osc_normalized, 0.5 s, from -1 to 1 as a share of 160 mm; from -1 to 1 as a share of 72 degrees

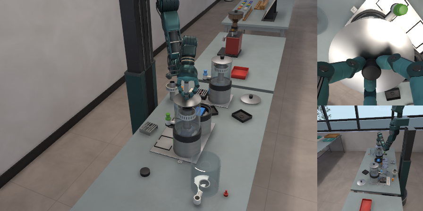R 296 -344 344, 0 0 -100, -20 98 0, 18, tips 0 -16 152, 16 9 152, -15 9 152. Base. Camera 632 -1422 1008, -35 77 -54, 92 38 -5

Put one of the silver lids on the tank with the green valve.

[0.006, 0.003, -0.077, 0.000, 0.000, 0.000, 0.95, 0.000, -0.008, 0.002, 0.000, 0.000, 0.000, 0.000, 0.000, 0.000, 0.000, 0.000, 0.000]
